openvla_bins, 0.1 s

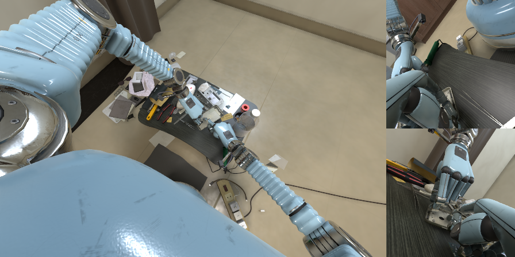R 103 14 696, -18 21 96, -35 -93 13, 0, tips 34 119 86, 32 167 127, 6 63 69, -9 58 62, -21 58 56. L 2 -55 702, -6 11 99, -66 -75 5, 0, tips 18 -75 126, 17 -104 128, 6 -68 81, -9 -63 72, -21 -61 63. Camera 925, 0 -36 -93

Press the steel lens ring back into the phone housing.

128 128 128 128 128 128 0 128 128 128 128 128 128 128 128 128 128 128 128 128 128 128 129 127 128 128 128 128 1 128 128 128 128 129 128 128 128 128 128 128 128 128 128 128
